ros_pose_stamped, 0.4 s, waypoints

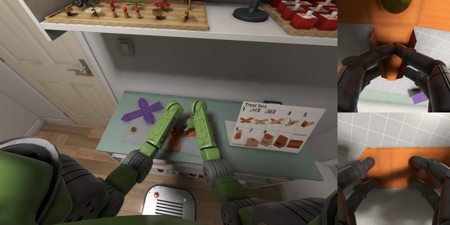R 521 -85 821, 0 0 -100, -26 97 0, 51, tips 19 -33 147, 18 34 147, -18 33 147, -18 -34 147. L 564 60 836, 30 8 -95, -26 97 0, 0, tips 19 6 146, 18 -5 146, -18 -25 145, -18 22 145. Base. Camera 104 11 1580, 58 9 -81, 15 -99 0
right_pose: {position: {x: 0.5209, y: -0.0846, z: 0.8208}, orientation: {x: -0.132, y: 0.991, z: 0.000, w: 0.002}}
right_gripper: {position: 0.0507}
right_thumb: {thumb_x: 0.0187, thumb_y: -0.0331, thumb_z: 0.1469}
right_index: {index_x: 0.0184, index_y: 0.0336, index_z: 0.1465}
right_middle: {middle_x: -0.0184, middle_y: 0.0328, middle_z: 0.1466}
right_ring: {ring_x: -0.0184, ring_y: -0.0336, ring_z: 0.1467}
left_pose: {position: {x: 0.5643, y: 0.0595, z: 0.8356}, orientation: {x: -0.130, y: 0.979, z: 0.020, w: 0.156}}
left_gripper: {position: 0.0000}
left_thumb: {thumb_x: 0.0187, thumb_y: 0.0060, thumb_z: 0.1462}
left_index: {index_x: 0.0184, index_y: -0.0050, index_z: 0.1458}
left_middle: {middle_x: -0.0184, middle_y: -0.0251, middle_z: 0.1454}
left_ring: {ring_x: -0.0184, ring_y: 0.0223, ring_z: 0.1449}
base: {forward: 0.0000, left: 0.0000, turn_left: 0.000}

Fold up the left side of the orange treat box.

right_pose: {position: {x: 0.5196, y: -0.0852, z: 0.8171}, orientation: {x: -0.133, y: 0.991, z: 0.000, w: 0.000}}
right_gripper: {position: 0.0492}
right_thumb: {thumb_x: 0.0187, thumb_y: -0.0322, thumb_z: 0.1469}
right_index: {index_x: 0.0184, index_y: 0.0317, index_z: 0.1466}
right_middle: {middle_x: -0.0184, middle_y: 0.0327, middle_z: 0.1466}
right_ring: {ring_x: -0.0184, ring_y: -0.0325, ring_z: 0.1468}
left_pose: {position: {x: 0.5664, y: 0.0599, z: 0.8372}, orientation: {x: -0.135, y: 0.989, z: 0.007, w: 0.056}}
left_thumb: {thumb_x: 0.0187, thumb_y: -0.0060, thumb_z: 0.1412}
left_index: {index_x: 0.0184, index_y: 0.0114, index_z: 0.1377}
left_middle: {middle_x: -0.0184, middle_y: -0.0101, middle_z: 0.1414}
left_ring: {ring_x: -0.0184, ring_y: 0.0103, ring_z: 0.1418}
base: {forward: 0.0000, left: -0.0001, turn_left: 0.000}
